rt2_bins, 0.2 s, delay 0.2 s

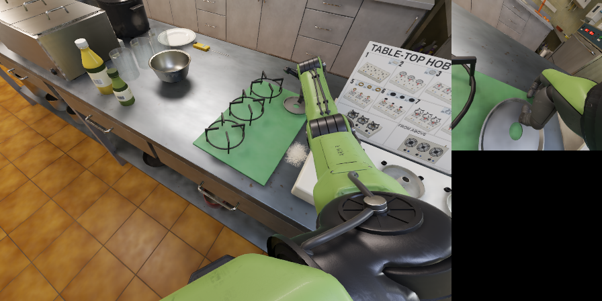R 567 -631 12, 0 0 -100, 30 -95 0, 9, tips 18 30 107, 18 64 108, 7 44 74, -10 40 66. Base. Head -26 54. Camera 115 -32 571, 52 -25 -81, -44 -90 0

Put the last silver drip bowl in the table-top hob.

0 128 128 125 128 128 129 232 128 128 128 128 128 128 128 128 128 128 128 128 128 128 128 128 128
